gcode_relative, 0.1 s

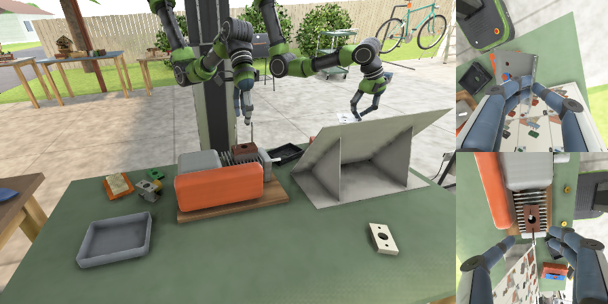R 585 -2 264, 0 0 -100, -100 0 0, 54, tips 0 -36 145, 12 35 146, -12 35 147. L 495 499 166, -8 -17 -98, 43 88 -19, 0, tips 0 7 144, 12 -6 146, -12 -7 146. Base. Camera 1222 -173 532, -84 15 -52, 21 98 -6

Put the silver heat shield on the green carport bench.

T1 G91 G1 X0.0 Y0.0 Z0.0 A0.0 B0.0 C0.0 S54.1
T2 G91 G1 X-2.6 Y8.8 Z-21.0 A0.0 B-0.1 C1.0 S0.0
